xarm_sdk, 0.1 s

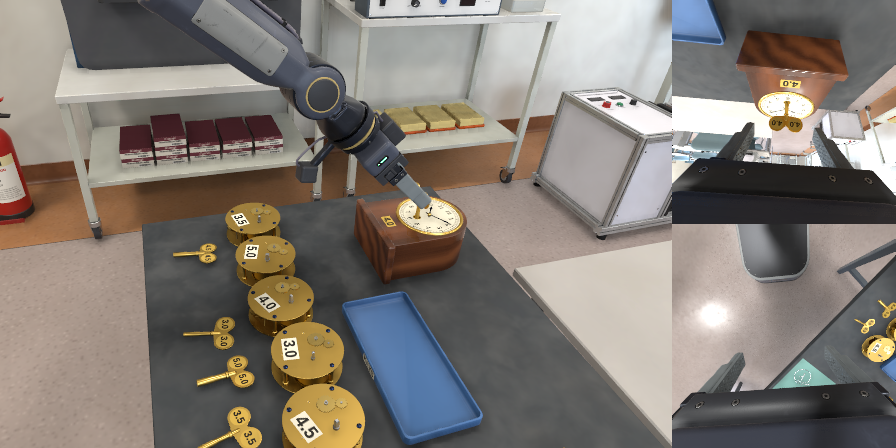R 444 31 257, 0 0 -100, 0 100 0, 110. L 522 696 136, 49 49 -72, -71 70 0, 80. Camera 704 41 529, -33 74 -58, 89 45 6
right.set_servo_cartesian([444.4, 31.5, 256.6, -179.9, -0.1, -179.9])
right.set_gripper_position(850)
left.set_servo_cartesian([522.2, 696.3, 136.4, -180.0, 43.9, -134.7])
left.set_gripper_position(618)

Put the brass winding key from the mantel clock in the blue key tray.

right.set_servo_cartesian([444.6, 31.8, 256.5, -180.0, -0.1, -179.9])
left.set_servo_cartesian([530.9, 708.9, 120.5, -180.0, 44.0, -134.7])
